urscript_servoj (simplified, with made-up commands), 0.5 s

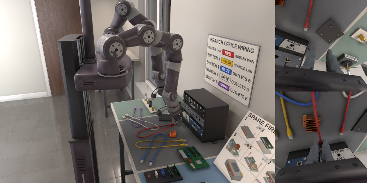R joints -24 76 19 92 -10 -29 17, 413 -13 66, 30 23 -93, -30 94 13, 12. L joints -18 27 90 57 -122 19 166, 385 146 121, 34 17 -93, -45 89 0, 32. Torso joints 982. Base. Camera 115 -1140 735, 5 93 -38, 100 -6 -2
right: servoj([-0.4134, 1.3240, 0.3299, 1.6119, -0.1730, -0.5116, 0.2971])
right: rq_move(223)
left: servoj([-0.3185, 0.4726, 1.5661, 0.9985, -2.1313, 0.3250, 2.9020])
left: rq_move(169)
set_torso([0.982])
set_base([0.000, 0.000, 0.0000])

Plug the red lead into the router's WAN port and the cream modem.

right: servoj([-0.1390, 1.3194, 0.3357, 1.6045, -0.6355, -0.5416, 0.4941])
right: rq_move(255)
left: servoj([-0.5957, 0.6133, 1.4024, 1.0143, -1.8222, 0.3408, 2.8586])
set_torso([0.978])
